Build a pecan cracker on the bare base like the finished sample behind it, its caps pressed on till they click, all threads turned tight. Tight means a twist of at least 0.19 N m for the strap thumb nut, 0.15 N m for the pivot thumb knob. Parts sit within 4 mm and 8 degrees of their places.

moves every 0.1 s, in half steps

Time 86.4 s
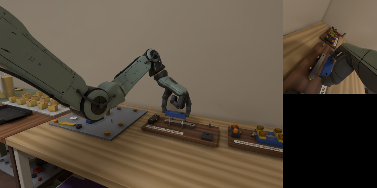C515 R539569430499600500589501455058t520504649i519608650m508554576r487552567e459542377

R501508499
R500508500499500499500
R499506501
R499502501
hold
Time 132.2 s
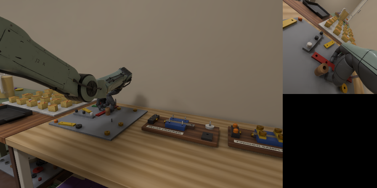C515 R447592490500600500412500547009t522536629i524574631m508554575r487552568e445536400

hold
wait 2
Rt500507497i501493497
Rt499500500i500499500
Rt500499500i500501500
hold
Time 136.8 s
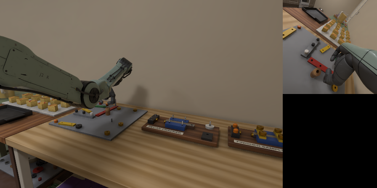C515 R448580490500600500412500547019t522530629i523583631m508552590r487548580e446542403

R506500508
R509500517500498500500
R512504525500496500500
R512514525
R511522521501498499500
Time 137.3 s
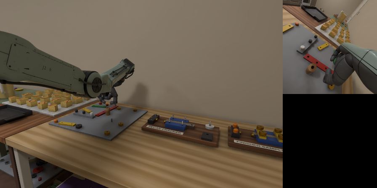C515 R450582495500600499411500545019t522530629i523583631m508552590r487548580e448533407

R508530512
R504532504
R501526501
R500516500
R500508500500500500500
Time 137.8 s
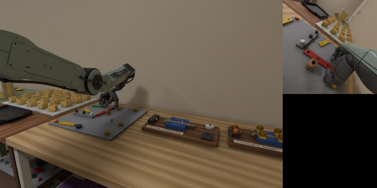C515 R451588496500600500411500545019t522530629i523583631m508552590r487548580e448531408

R500504500
hold
hold
R500504500
R499510499500502500500
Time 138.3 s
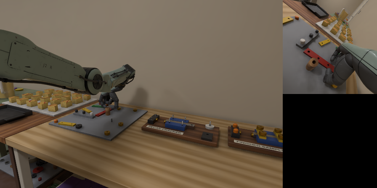C515 R451589496500600500411500545019t522530629i523583631m508552590r487548580e448531408

R499514499
R499516501
R500512500
R500508500
R500504500
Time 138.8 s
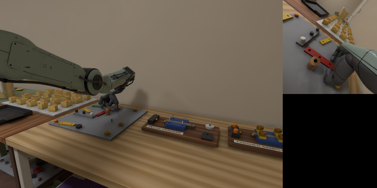C515 R451592496500600500411500546019t522530629i523582630m508552590r487548580e448531408

hold
hold
Rt500503500i500497500
Rt500504500i501495500
Rt500504500
Rt500503500i501495500
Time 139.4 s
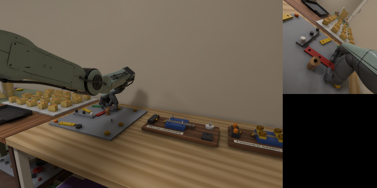C515 R451592496500600500411500546012t523534629i524578630m508552590r487548580e448531408

Ri500496501
Rt500502500i500496501
Rt500499500i499500500
Rt500503498i500496498m500500499r500500499
Rt501509496i502492496m500500496r500500496
Rt501512495i502489495
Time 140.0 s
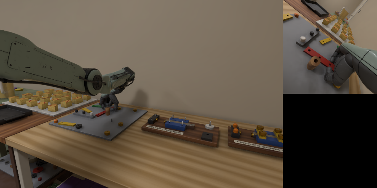C515 R451592496500600500411500546009t523536628i524574630m508552588r487548578e448531408

Rm500500496r500500496
Rt501513495i502487494m500500496r500500497
Rm500500496r500500497
Rm500500496r500500497
Rm500500496r500501497
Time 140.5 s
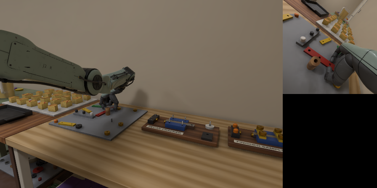C515 R451592496500600500411500546008t523536628i524574630m508552581r487548572e448531408

R500496500
R500488500m500501497r500501497
R500474500
R500458500
R503448497500502500500m500501498r499502499
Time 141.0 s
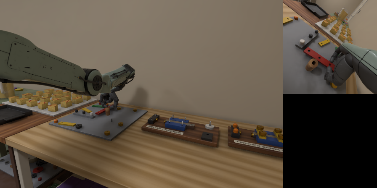C515 R451587496500600500411500546009t523536629i524574630m508553577r487550569e448532407

R505448494500504500500
R510458493500508500500
R515470490500512500500
R514484488499510501500
R508494491499506501500
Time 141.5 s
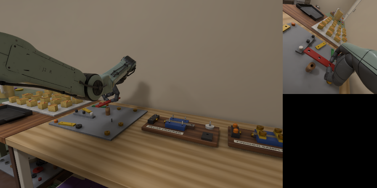C515 R454577494500600500415500553009t523536629i524574630m508554575r486552568e449536405

hold
hold
R500500500
hold
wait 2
R500500500e499494499
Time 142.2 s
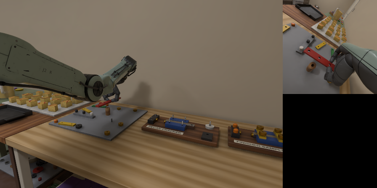C515 R454577494500600500415500553009t523536629i524574630m508554575r486552568e449536404

Re498486496
Re498482496
R500498500e498484496
Re500488497
hold
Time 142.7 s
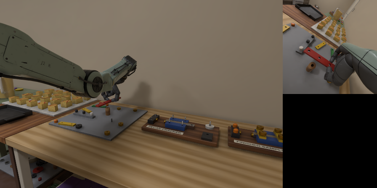C515 R454577494500600500415500553009t523536629i524574630m508554575r486552568e449532404

hold
hold
hold
R506496497500504500500
R515496492500512500500
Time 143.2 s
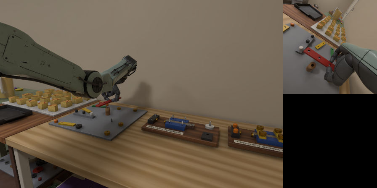C515 R455577493500600500417500555009t523536629i524574630m508554575r486552568e449533404

R538496486500524500500
R561494478500538500500
R580496467500550500500
R588500462500556500500
R589500460500558500500
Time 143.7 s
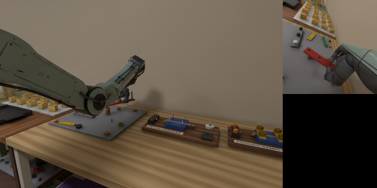C515 R474576485500600500448500585009t523536629i524574630m508554575r486552568e454545393

R589500460500560500500
R589500457500560500500
R586500455499560499500
R586500452499560499500
R583498452499560499500
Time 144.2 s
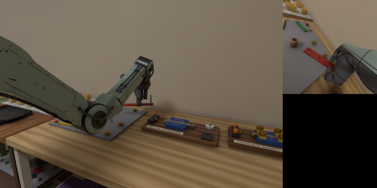C515 R496576474499600500497500600009t523536629i524574630m508554575r486552568e457555381

R583498449499560499500
R582500448499560499500
R579500445499560499500
R577500444499560499500
R577500444499560499500
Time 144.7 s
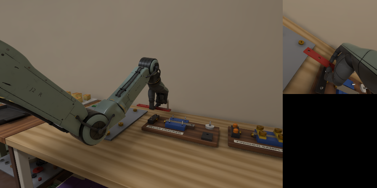C515 R521576457499600501558500582009t523536629i524574630m508554575r486552568e458560373

R576500442499560499500
R573498439499560499500
R573500437497560497500
R571500435497560497500
R570498434499560499500
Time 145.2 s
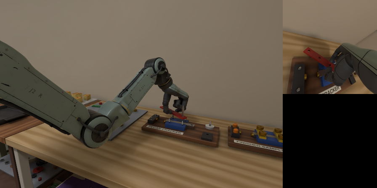C515 R541576439500600501593500536009t523536629i524574630m508554575r486552568e461561370

R568498433499560499500
R565500430497560500500
R565500427497560500500
R564498426497560500500
R560500427497558500500
